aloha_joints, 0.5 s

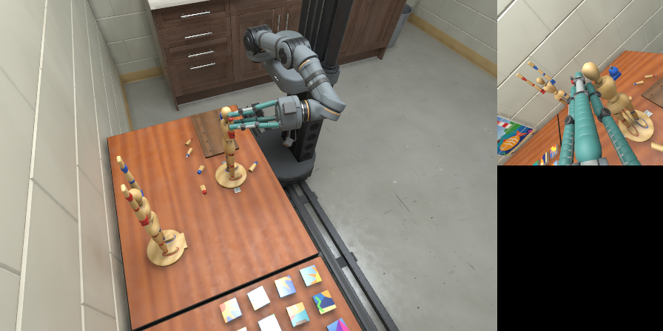R joints -10 -83 64 47 -127 130 62, 480 458 331, 97 -24 -8, -23 -97 7, 25. Torso joints 693. Base. Camera 666 1048 920, -23 -56 -79, -93 37 0
[-0.167, -1.442, 1.125, 0.812, -2.212, 2.265, 1.081, 0.20, 0.693, 0.000, 0.000, 0.000]

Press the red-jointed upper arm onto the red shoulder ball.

[-0.170, -1.439, 1.107, 0.819, -2.208, 2.278, 1.069, 0.00, 0.692, 0.000, 0.000, 0.000]
